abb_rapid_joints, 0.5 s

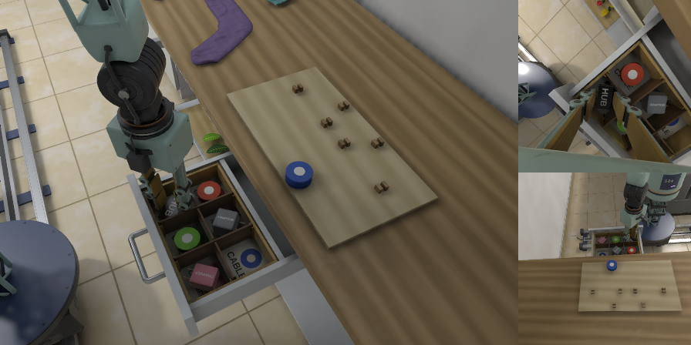R joints 32 49 124 -1 7 108, 561 -329 45, 0 0 -100, 66 -75 0, 44. Torso joints 154. Base. Camera 495 -850 755, 30 55 -78, 88 -47 0
MoveAbsJ [31.8,49.2,123.8,-0.8,6.9,107.5], vmax, fine, tool0;
g_MoveTo 44.5;
Set_torso [153.6];
Set_base [0.0,0.0,0.0];

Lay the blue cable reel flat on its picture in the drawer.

MoveAbsJ [31.6,43.4,119.0,-0.3,17.4,107.0], vmax, fine, tool0;
g_MoveTo 73.8;
Set_base [0.1,-0.1,0.0];
